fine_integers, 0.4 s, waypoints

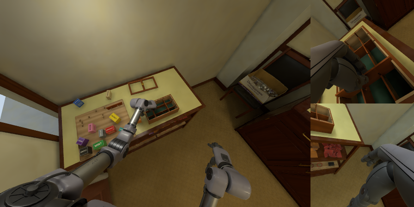R 350 -270 1103, 0 0 -100, 100 0 0, 96, tips 15 -12 123, 26 105 124, 5 106 125, -16 106 122, -40 102 103. L 573 171 940, 4 -4 -100, -67 74 -6, 0, tips 15 -41 123, 21 -53 125, 5 -53 124, -12 -42 56, -28 -40 51. Base. Camera 221 22 1783, 44 16 -88, 34 -94 0
35000,-26999,110277,-22201,-22208,8,9600,1502,-1202,12307,2592,10544,12443,500,10621,12530,-1610,10620,12174,-3973,10203,10318,57315,17084,94013,-11175,29063,-852,0,1472,-4052,12303,2097,-5320,12467,500,-5273,12443,-1174,-4246,5568,-2766,-3977,5096,0,0,0

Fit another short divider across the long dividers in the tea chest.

34997,-26999,110279,-22234,-22188,22,9600,1500,-1194,12310,2591,10539,12445,500,10616,12531,-1610,10615,12175,-3972,10200,10320,57262,17093,93104,-11175,29058,-988,0,2101,-7619,10192,1894,-3396,11482,500,-3532,11326,-1161,-4250,5560,-2734,-3946,5139,11,-13,-3
